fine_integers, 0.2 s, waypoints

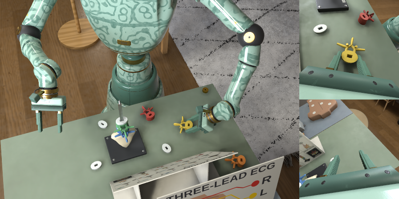R 595 -170 216, 64 9 -77, 15 -99 0, 61. L 362 327 24, 2 -66 -75, -100 -3 0, 45. Base. Camera 1144 300 1218, -59 -11 -80, -19 98 0
59475,-17024,21637,-28997,-2149,-10570,6064,36246,32744,2418,18340,-17856,6905,4526,0,0,0

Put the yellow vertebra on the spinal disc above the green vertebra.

59461,-17030,21650,-28995,-2149,-10573,6063,36153,32739,3987,18326,-17837,6887,3532,10,-5,1
